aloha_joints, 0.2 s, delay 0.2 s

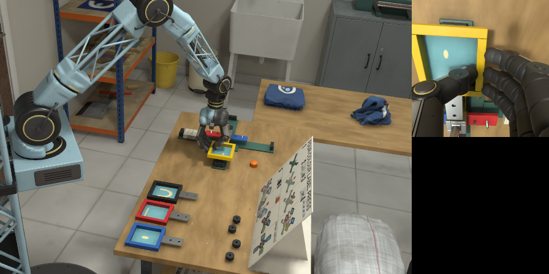R joints 2 42 13 103 -14 37 -128, 720 87 70, 0 0 -100, -84 55 0, 6, tips 0 -16 175, 30 14 178, 0 13 178, -30 13 178. Torso joints 544. Base. Camera -28 -1409 1117, 37 77 -52, 92 -39 7
[0.040, 0.726, 0.227, 1.797, -0.250, 0.651, -2.228, 0.04, 0.000, -0.016, 0.175, 0.030, 0.014, 0.178, 0.000, 0.013, 0.178, -0.030, 0.013, 0.178, 0.544, 0.000, 0.000, 0.000]

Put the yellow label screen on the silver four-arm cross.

[0.034, 0.743, 0.221, 1.802, -0.258, 0.627, -2.219, 0.00, 0.000, 0.013, 0.160, 0.030, -0.003, 0.171, 0.000, -0.002, 0.171, -0.030, -0.003, 0.170, 0.544, 0.000, 0.000, 0.000]
